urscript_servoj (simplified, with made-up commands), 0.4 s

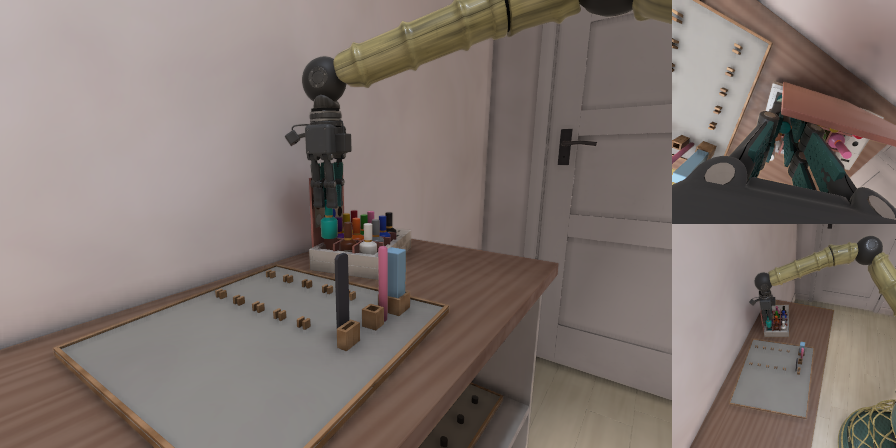R joints 141 49 24 83 -56 -74 11, 782 -550 151, 0 0 -100, 0 -100 0, 12. Torso joints 478. Camera 433 110 256, 44 -87 -21, -90 -44 -3
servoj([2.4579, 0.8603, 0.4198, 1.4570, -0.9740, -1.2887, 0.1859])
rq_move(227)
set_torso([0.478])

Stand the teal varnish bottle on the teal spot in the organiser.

servoj([2.4441, 0.8615, 0.4126, 1.4657, -0.9779, -1.2644, 0.1895])
rq_move(254)
